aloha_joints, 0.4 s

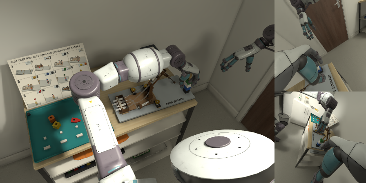R joints -22 127 52 65 149 -82 -83, 804 -449 222, 0 1 -100, 9 100 1, 119, tips 21 -14 152, 30 130 154, 6 130 155. L joints 138 24 -94 94 101 -52 0, 744 -150 179, 1 -1 -100, -34 94 -1, 42, tips 21 -27 153, 34 -90 154, 9 -89 154. Torso joints 292. Base. Camera -36 240 1015, 66 -9 -75, -10 -99 4
[2.411, 0.411, -1.648, 1.640, 1.768, -0.915, 0.001, 0.35, 0.021, -0.027, 0.153, 0.034, -0.090, 0.154, 0.009, -0.089, 0.154, -0.387, 2.221, 0.901, 1.132, 2.603, -1.432, -1.450, 1.00, 0.021, -0.014, 0.152, 0.030, 0.130, 0.154, 0.006, 0.130, 0.155, 0.292, 0.000, 0.000, 0.000]

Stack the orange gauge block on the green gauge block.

[2.418, 0.612, -1.646, 1.794, 1.781, -0.935, -0.021, 0.35, 0.021, -0.027, 0.153, 0.034, -0.090, 0.154, 0.009, -0.089, 0.154, -0.387, 2.222, 0.901, 1.131, 2.602, -1.432, -1.450, 1.00, 0.021, -0.014, 0.152, 0.030, 0.130, 0.154, 0.006, 0.130, 0.155, 0.292, 0.000, 0.000, 0.000]
